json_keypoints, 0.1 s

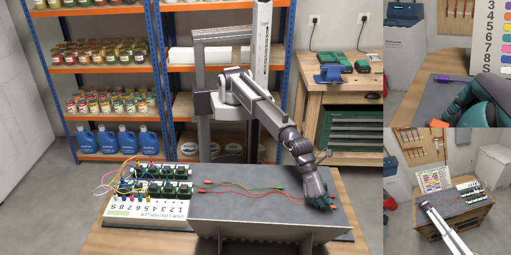R 895 177 27, 25 52 -82, 90 -43 0, 7, tips 16 29 122, 15 66 123, 6 35 85, -9 31 78, -18 32 70. Base. Camera 1678 -335 925, -84 4 -54, 9 99 -7
{"arm": {"points": [865.8, 114.9, 125.5, 883.0, 182.7, 27.1, 907.6, 171.0, 27.1], "thumb": [15.6, 28.7, 122.3], "index": [15.1, 66.5, 122.8], "middle": [5.9, 35.4, 85.5], "ring": [-8.5, 31.1, 78.1], "little": [-18.4, 32.3, 70.1]}, "base": [0.0, 0.0, 0.000]}

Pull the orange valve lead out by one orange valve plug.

{"arm": {"points": [866.1, 113.5, 143.4, 882.6, 181.4, 45.0, 907.0, 170.2, 45.0], "thumb": [14.8, 29.5, 122.2], "index": [15.2, 66.7, 122.7], "middle": [6.0, 35.9, 86.9], "ring": [-8.5, 31.1, 78.0], "little": [-18.3, 32.6, 71.1]}, "base": [0.0, 0.1, 0.000]}
